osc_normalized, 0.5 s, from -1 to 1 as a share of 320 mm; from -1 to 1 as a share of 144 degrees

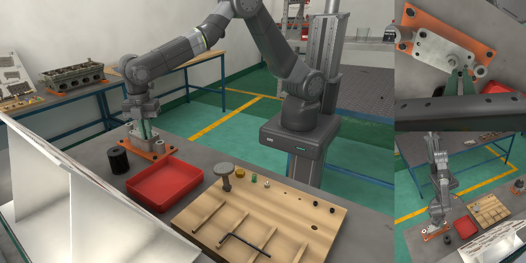R 615 -305 74, -1 1 -100, -52 86 1, 9. Base. Camera 1056 330 465, -65 -60 -46, -65 76 -7

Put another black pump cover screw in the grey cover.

[0.001, 0.001, 0.028, 0.000, 0.000, 0.000, 0.57, 0.000, 0.000, 0.000]
